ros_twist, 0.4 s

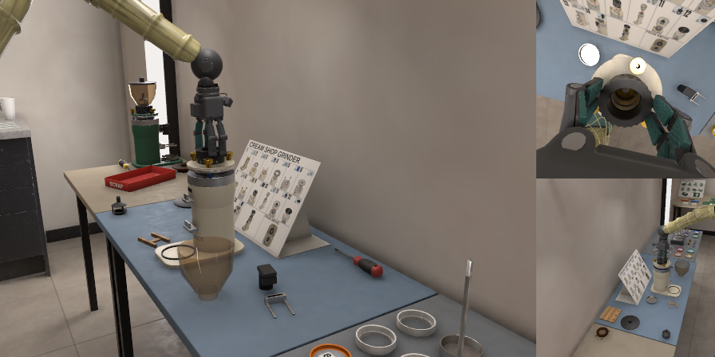R 691 -438 310, 0 0 -100, -33 -94 0, 79. Base. Camera -242 -1423 594, 74 62 -27, 64 -77 -1

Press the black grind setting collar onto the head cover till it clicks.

twist: {linear: {x: 0.000, y: -0.002, z: -0.006}, angular: {x: 0.00, y: 0.00, z: 0.00}}
gripper: {position: 0.050}
cmd_vel: {linear: {x: 0.000, y: 0.000}, angular: {z: 0.000}}
